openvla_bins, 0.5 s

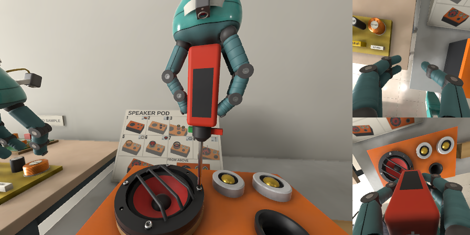R 39 -19 179, 0 99 16, 96 4 -27, 35, tips 0 -26 145, 12 27 146, -12 27 146. L -297 59 230, -3 90 44, 100 4 -1, 40, tips 0 29 146, 12 -28 147, -12 -28 147. Base. Camera 292, 0 -99 -15

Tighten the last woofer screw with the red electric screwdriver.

129 129 128 128 128 128 41 128 128 128 128 128 128 128 128 128 128 128 128 128 128 128 81 128 128 128 128 128 128 128 128 128 128 128 128
